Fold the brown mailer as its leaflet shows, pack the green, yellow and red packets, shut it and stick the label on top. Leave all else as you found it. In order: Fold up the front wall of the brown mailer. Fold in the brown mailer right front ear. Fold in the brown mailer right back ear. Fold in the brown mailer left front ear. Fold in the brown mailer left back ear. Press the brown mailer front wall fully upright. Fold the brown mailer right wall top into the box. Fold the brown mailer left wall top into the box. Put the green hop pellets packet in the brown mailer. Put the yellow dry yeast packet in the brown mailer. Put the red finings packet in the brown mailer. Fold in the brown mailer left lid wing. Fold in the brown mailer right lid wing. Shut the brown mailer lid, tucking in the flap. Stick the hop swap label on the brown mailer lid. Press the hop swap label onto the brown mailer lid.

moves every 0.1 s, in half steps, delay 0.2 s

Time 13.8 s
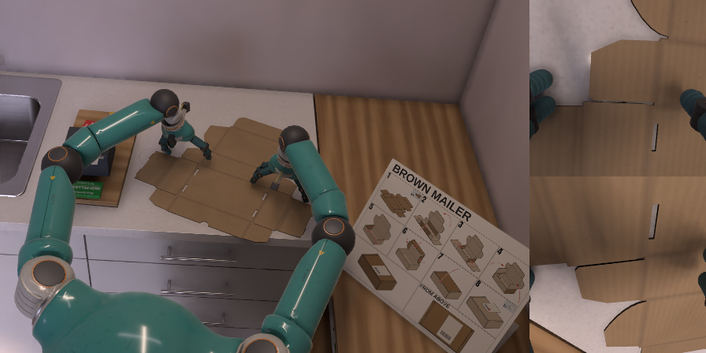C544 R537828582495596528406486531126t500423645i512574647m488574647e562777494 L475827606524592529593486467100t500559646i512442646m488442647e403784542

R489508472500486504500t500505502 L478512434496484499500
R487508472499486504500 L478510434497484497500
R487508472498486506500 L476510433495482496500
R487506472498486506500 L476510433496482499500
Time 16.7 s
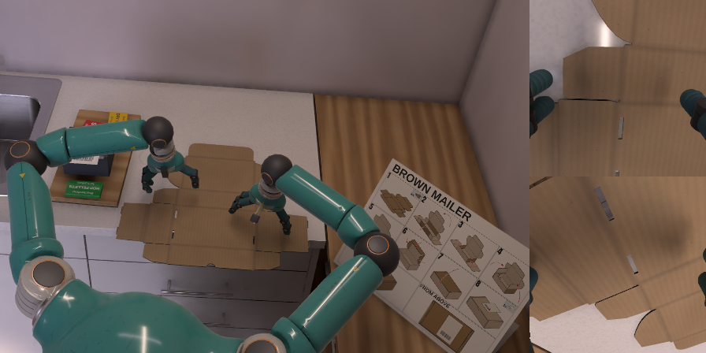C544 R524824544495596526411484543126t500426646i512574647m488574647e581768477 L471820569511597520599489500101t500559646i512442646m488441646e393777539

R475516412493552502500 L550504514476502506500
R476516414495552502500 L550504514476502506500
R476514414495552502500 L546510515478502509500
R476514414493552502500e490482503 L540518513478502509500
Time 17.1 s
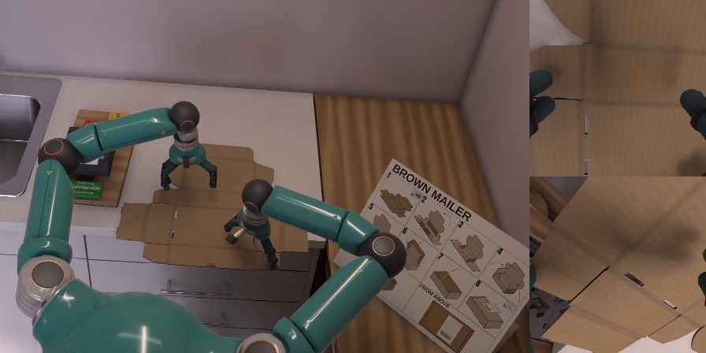C544 R519827525503597524434484574126t500425645i512574647m488574647e582765475 L483820572506600501600494500100t500559646i512442646m488441646e411777542

R476514414493552502500e485480507 L527528508478500507500
R476514414495552502500e482482508 L514536507481500506500
R474516414495550502500 L506536507484500503500
R476520421496550500500 L503530503488500504500
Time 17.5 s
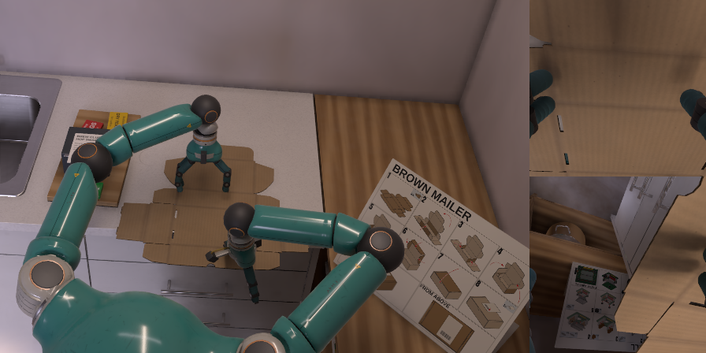C544 R514830506510598517468487594126t500425646i512574647m488574647e579761476 L489826574500599485600500499100t500559646i512442646m488441646e427780541

R477538453499540502500 L501522503
R479562488504528501500 L502518501
R482568515506516502500 L499522502500500500500
R487550529507504503500 L497528501
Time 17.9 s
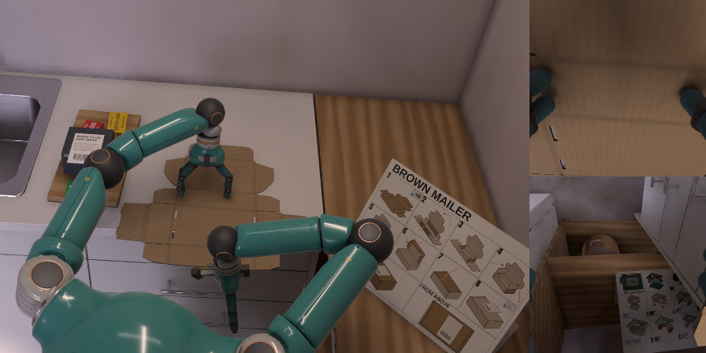C544 R509838495514598514497486599126t500425646i512574647m488574647e573763482 L490829574498598480600502499101t500559645i512441646m488441646e432782541

R496494528505500504500 L497530501i500502501
R500442523502500507500e516466474 Li500502502
R499416525501500509500e520450463 Li500503502
R499412532500500511500m500503499
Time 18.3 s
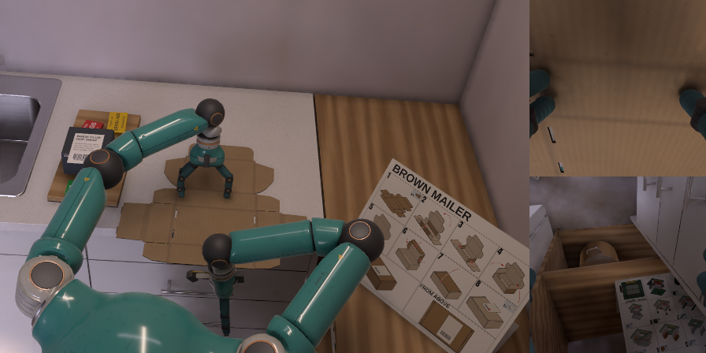C544 R507836500510598517499483598126t500425646i512573647m488572648e573764483 L490829574499598481600501499101t500559645i512440645m488441646e431782541

R501414539500498513500 Li500503502
R500418547500498513500i500502499m500504498
R501422554500500513500 Li500504503
R501428560500500511500 Lt500501501
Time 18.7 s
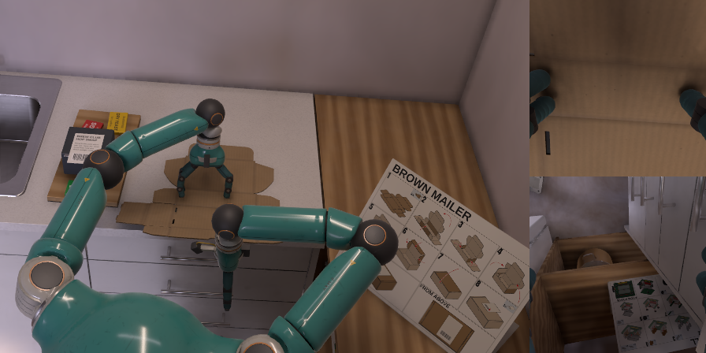C544 R507820506503598518500482598126t500425646i512573647m488573647e577757476 L490829574498598481600501499101t500559645i512440646m488441646e431782541

R503436567500500511500m500503499
R503446573498500512500 Li500504502
R505460583497500514500e489502513 Li500504502
R508474588497500514500e484508520 Lt500501500i500504502
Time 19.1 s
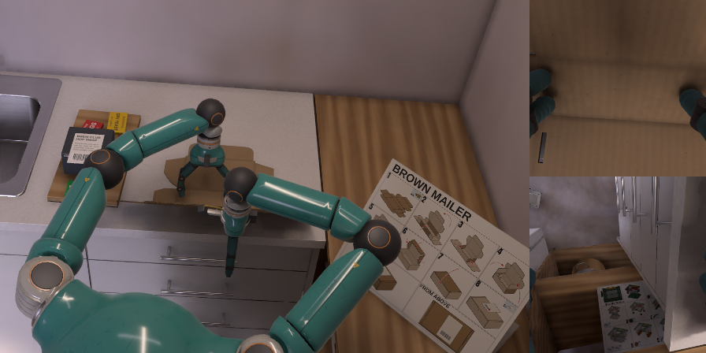C544 R507806519494598517502483599126t500425646i512574647m488576646e577756475 L490829574498598481600502499101t500559646i512441647m488441646e432782541

R507494590499500515500e485518524
R507510590501500515500m500500499 Li500505502
R505516583501500515500m500500499
R505514562502500511500
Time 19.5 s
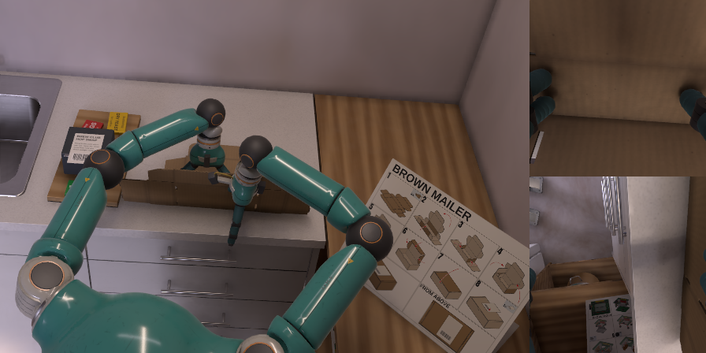C544 R508803538483597515503485599126t500425646i512574647m488574647e573759480 L490829574498598481600502499101t500559646i512441647m488441646e432782541

R500508500501502498500m500501500 Li500505501
R495502438500502487500m500502500
R494506408501500481500i500502500e517470470
R495516404501500481500e518470468 Lt500501500
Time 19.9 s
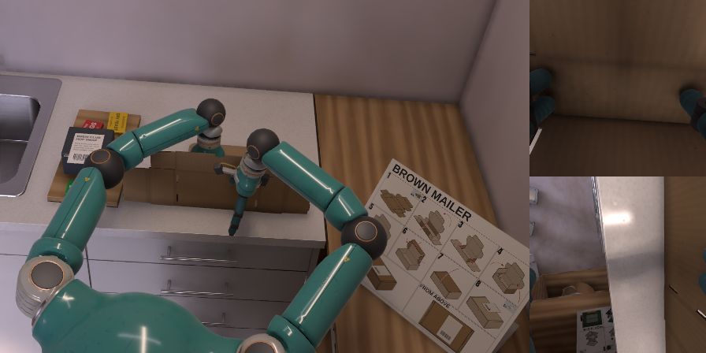C544 R507805538483597516504485599126t500425646i512574647m488574646e574761481 L490829574498598481600502499101t500559645i512441647m488441646e431782541

R496528407498500482500m500499500e513480477
R498532414497500486500e511486481 Li500506501
R500522449i500499500 Li500506502
R501508485499500497500
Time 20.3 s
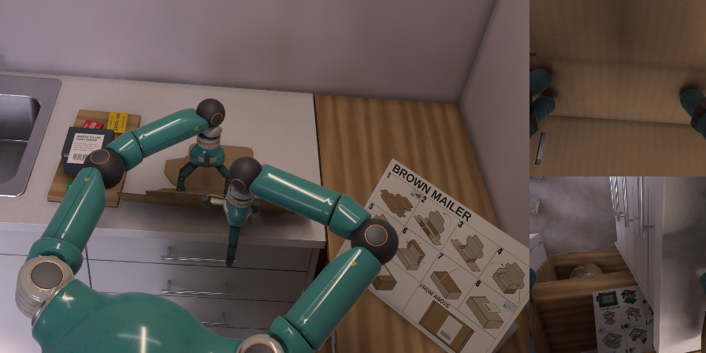C544 R507810517496599516502484599126t500425646i512576647m488574646e577756475 L489829574498598481600502499101t500559645i512441646m488441646e431782541

R501502503i500499500
hold
hold
hold
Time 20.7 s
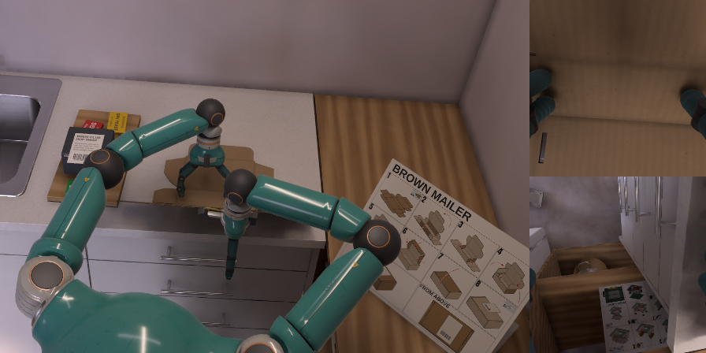C544 R507811515497599516502484599126t500425646i512574647m488574646e577755475 L489829574498598481600502499101t500559645i512441646m488441646e431782541

R500502506
R499502508 Li500507502
Rm500501501
hold
Lt500500501
Rm500499500
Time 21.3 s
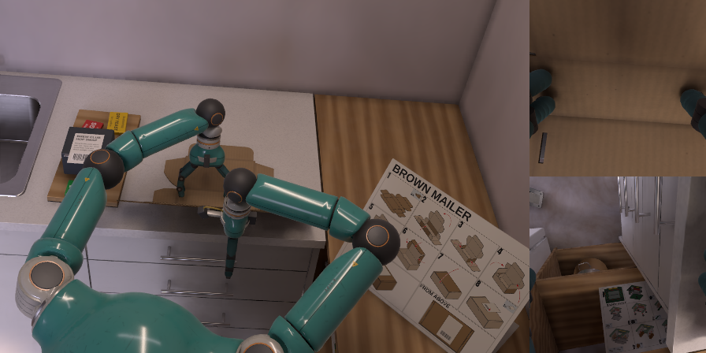C544 R507811516497599516502484599126t500425645i512574647m488575647e577756475 L489829574498598481600502499101t500559645i512441646m488441646e431782541

R501508496498500499500 L500516494501502498500
R501520479498500495500 L505480476511508498500
R500530466498500493500 L510448455521514495500i500507502
R499530457498500493500 L513436437525514495500i500500501
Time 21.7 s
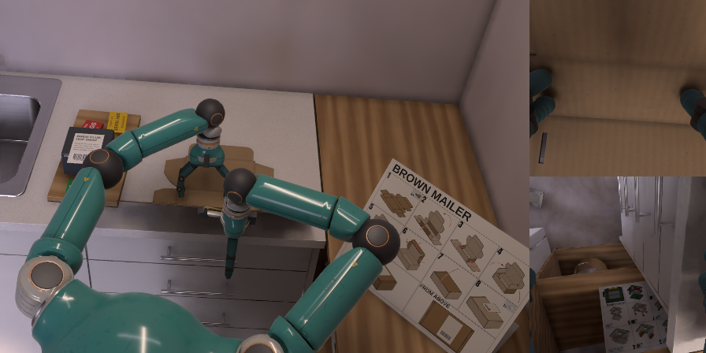C544 R507813514498599515501485599126t500425646i512574647m488574647e577756475 L490828572498599484600502497099t500560646i512445648m488441646e428781541

R500532455496500492500 L511458431520510497500i500496499
R499534457496500492500 L507490447511506498500t500500499i500495498
R498534459496500492500 L502510465
R499534457496500492500 L501520475
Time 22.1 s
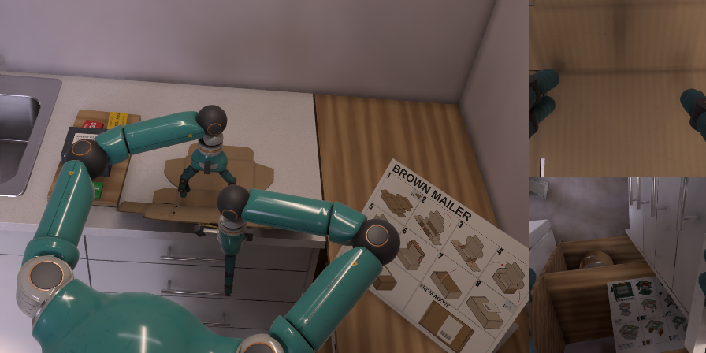C544 R507819506503599514501486599126t500425645i512574647m488574647e576756476 L492819560500600500599500489099t500560646i512445648m488441646e420776541

R499534457496500492500 L501520479
R500534460496500492500 L501522481500500500500
R501538464498500493500 L500522483
R500544472500500494500e485508518 L499524487
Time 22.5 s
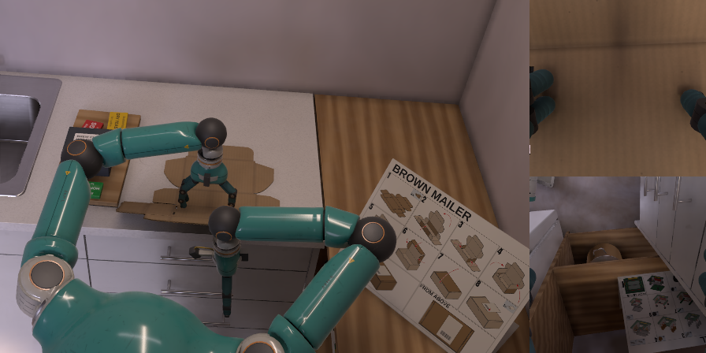C544 R507826496509599512500488599126t500425645i512574647m488574647e574757478 L492822555500600500599500488101t500560645i512442646m488441646e419778542

R499550485500500496500e482516521 L500528489
R499552502501500496500 L501528492
R501548515505500498500 L500526494
R501540520506498500500 L499522497
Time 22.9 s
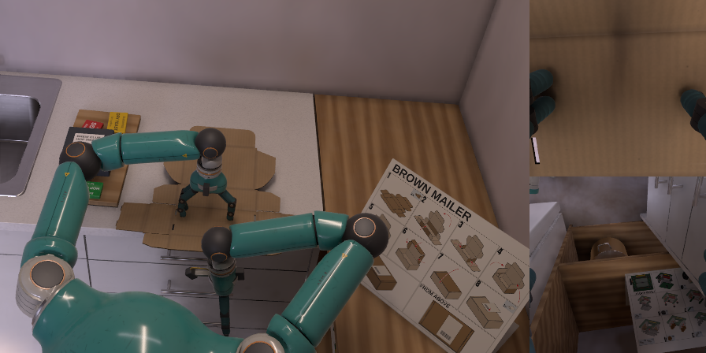C544 R507838492514598512500488599126t500425646i512574647m488574647e571761483 L492829552500600500599500488101t500560645i512442646m488441646e418780542

R501536520 L500520500
R499532519504500500500 L500528500m500501501
R499514519504500501500 L498532499i500500501
R500480517501500503500
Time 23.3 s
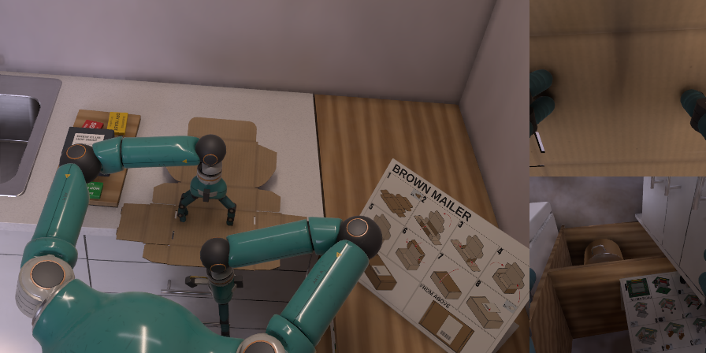C544 R507845496514598515499485599126t500425646i512574647m488574647e570766486 L492830551500600501599500488101t500559645i512441646m488440646e418781542

R500452517500500504500 Lt500500501m500503502
R499442519500500506500
R498442527502500507500 Li500501501m500504502
R498444535502500507500e508472479 Li500501501
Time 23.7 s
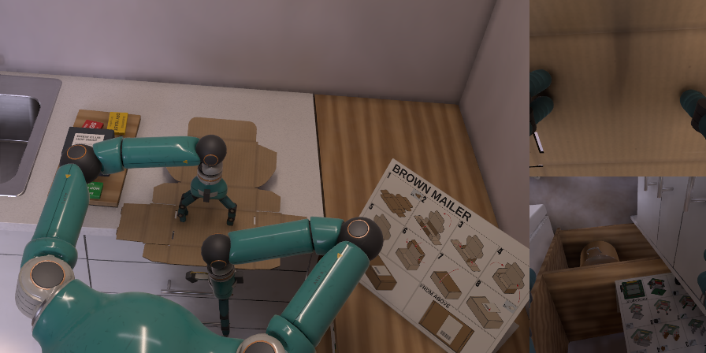C544 R507839499512598516499484599126t500425645i512573647m488572648e573763483 L492830551500600501599500488101t500559645i512441646m488440646e418781542

R495448541499500508500m500505498e506476483 Lm500504502
R496450545497500507500i500503498m500505497 Lm500505502
R497452548495500509500i500504498m500506497 Li500502501
R499462555492500510500
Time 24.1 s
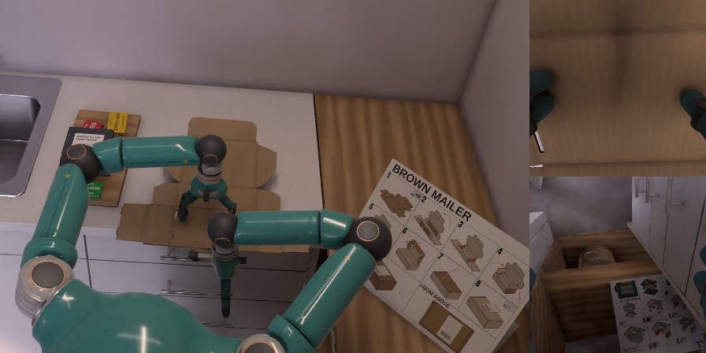C544 R506828505506599515500485599126t500425646i512572648m488571648e574759479 L492830551500600501599500488101t500559645i512441646m488440646e418781542

R501478560489500511500i500505498m500507497 Lm500505501
R502496563490500509500i500507498 Lt500500501m500506501
R503506555493500508500i500508497m500509496
R503508533i500508497m500510496
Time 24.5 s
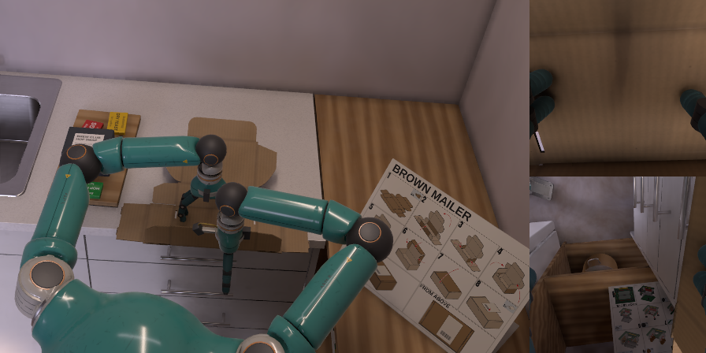C544 R506822515499600508501493600126t500425646i512570648m488570648e574761481 L492830551500600501599501488101t500559645i512442647m488441646e418781542

Ri500507497
R501504509m500509497
Ri500507497 Li500501501m500506502
R502500501498500499500t500507500i500496499m500496499 Lt500499500
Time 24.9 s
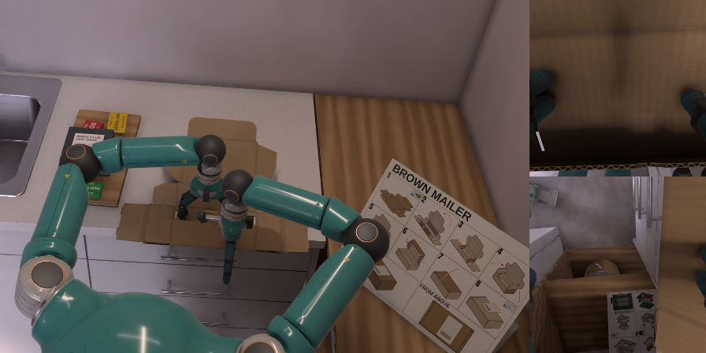C544 R506823520497600505501495600126t500425646i512573647m488572647e574762482 L492830551500600501599500488101t500560646i512442647m488441646e418781542

R501490481498500495500t500512500i500489500m500490499
R501482462498500493500t500511499i500487500m500489499 Lm500507502
R503480452498500493500t500509499i500488500m500488500e502472484
R510478457t500507500i500489500m500488500
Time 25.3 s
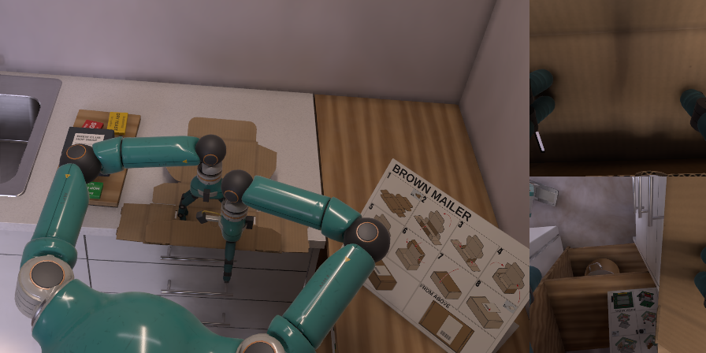C544 R506821517499600505501495600114t500434646i512566647m488565647e574760480 L492830551500600501599501488101t500559645i512442647m488441647e418781542

R526474469497500503500t500506500i500488500m500488500
R540472483497500509500t500505500i500488500m500488500 Lm500508501
R548474498497500514500t500506500i500489500m500488500
R548478514498500516500t500507500i500488500m500488500
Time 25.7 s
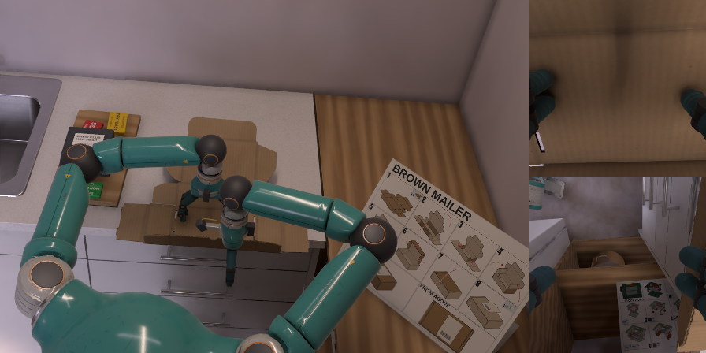C544 R511814508498600504501496600089t500443646i512550647m488549646e580757473 L492830551499600501599501488101t500560645i512442647m488441647e418781542

R547484528496500516500t500509500i500489500m500495500 Lt500498501
R544492538496500516500t500509500i500495500m500495500
R541500545497500514500t500510500i500496500m500496500
R538502546500500513500t500509500 Lm500509502
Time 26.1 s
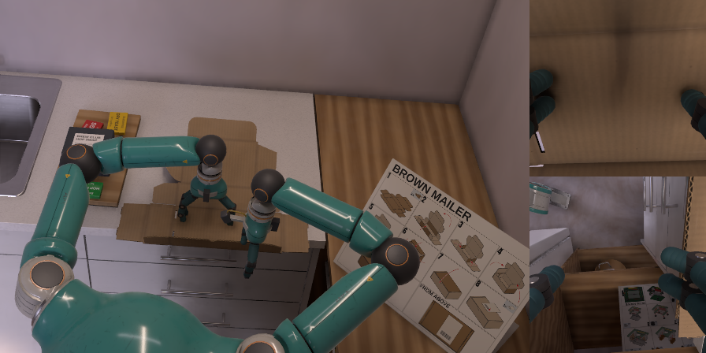C544 R519811511487599503501497600071t500451646i512538647m488540647e588761465 L492830551499600501599501488101t500560645i512442647m488441646e418781542

R538502548500500513500t500501500i500496500m500497500
R538502548499500515500t500510499i500489499m500489499e504512500
R538502548497500514500t500501500i500499500m500499500
R536502546500500513500t500503500i500503500m500502500
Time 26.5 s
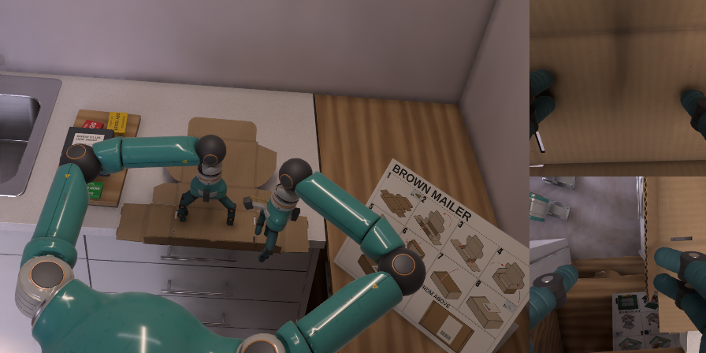C544 R527811521477597502501499600059t500459646i512535647m488536647e590765464 L492830551500600501599501488101t500560646i512442647m488441646e418781542

R535502545500500513500
R529502536498500510500 Li500501500
R516502521 Lt500497500m500510501
Li500501500
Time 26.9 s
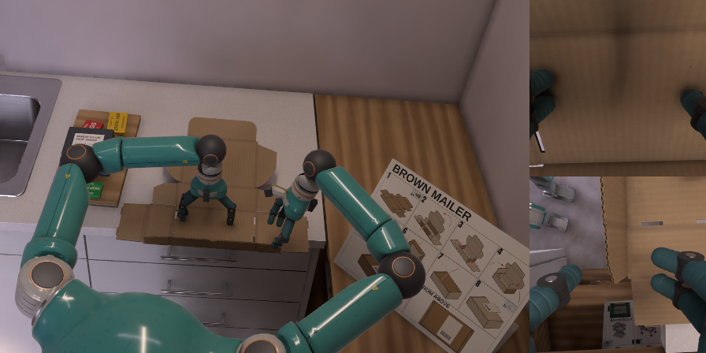C544 R535810530467594500501500600055t500463646i512535647m488535646e590768466 L492830551500600501599501488101t500560646i512442647m488441646e418781542

R499502502500500500500 Li500500501
Li500500501
R501514503 Lt500497501m500511502
R500544500
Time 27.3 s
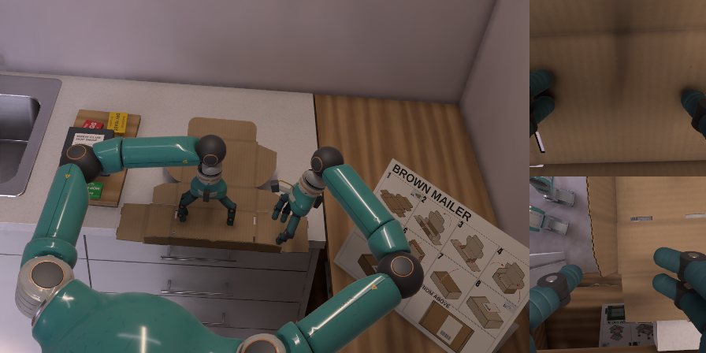C544 R536811531466594500501500600056t500463646i512536647m488536646e590769466 L492830551499600501599501488101t500560645i512442646m488441646e418781542

R498566506
R496570522e497524514
R492552544
R488520562 Lt500496502m500512503
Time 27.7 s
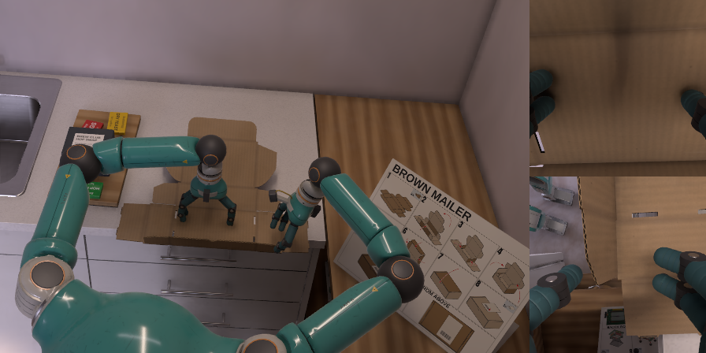C544 R535822533466594500501500600056t500463646i512536647m488536646e591773467 L492830551500600501599501488101t500560645i512442646m488441646e418781542

R478494564
R458482555
R439484533
R430494506
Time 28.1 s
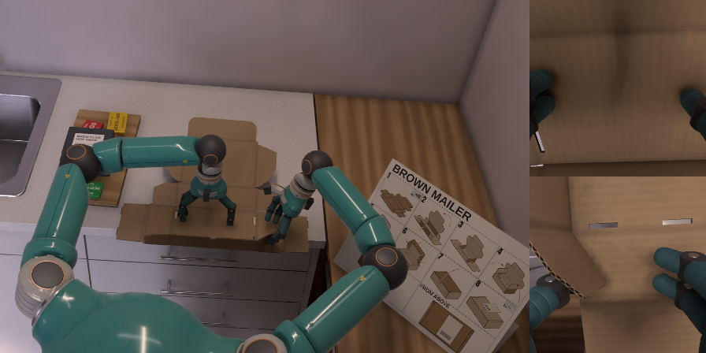C544 R530823545466594500501501600057t500462646i512536647m488536646e582775478 L492830551500600501599500488101t500559646i512442647m488441647e418781542

R435504485e488492508 Lt500497500
R450512473e498490499 Lm500513502
R473502481
R504466512
